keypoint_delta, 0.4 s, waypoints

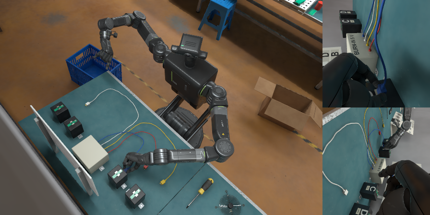R -247 1027 1018, -50 70 -50, 70 0 -71, 72, tips 15 -12 123, 15 106 124, 6 43 74, -10 40 67, -22 39 60. L -47 1172 422, -51 71 -48, 67 -2 -74, 4, tips 17 -33 124, 16 -59 125, 6 -45 63, -10 -43 56, -22 -42 51. Base. Camera 1221, 9 82 57, 99 -11 0

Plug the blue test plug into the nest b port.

R499500499504501497498501504t500500500i500500500m500500500r500500500l500500500 L495502493497498502503498496t502470486i506531484m500499500r500500501l501501500 B500500500
